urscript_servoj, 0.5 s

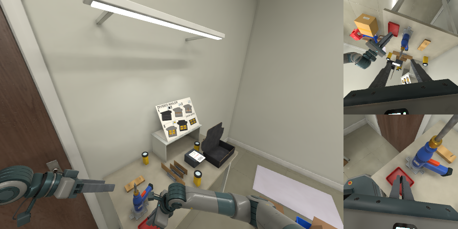R joints 37 32 -63 122 -136 75 9, 489 -20 866, 22 44 -87, 90 -44 0, 7. L joints 79 62 -83 128 -94 43 -154, 542 137 1107, 29 -68 -67, 68 64 -35, 71. Torso joints 806. Base. Camera 144 -26 1567, 88 -27 -39, -29 -96 0
servoj([0.6392, 0.5648, -1.1050, 2.1221, -2.3764, 1.3160, 0.1571]) # right
rq_move(240) # right
servoj([1.3789, 1.0882, -1.4489, 2.2381, -1.6464, 0.7556, -2.6836]) # left
rq_move(114) # left
set_torso([0.806])
set_base([0.000, 0.000, 0.0000])

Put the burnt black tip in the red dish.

servoj([0.5918, 0.5639, -1.1243, 2.0519, -2.4162, 1.2385, 0.1109]) # right
rq_move(210) # right
set_base([0.000, 0.000, 0.0001])
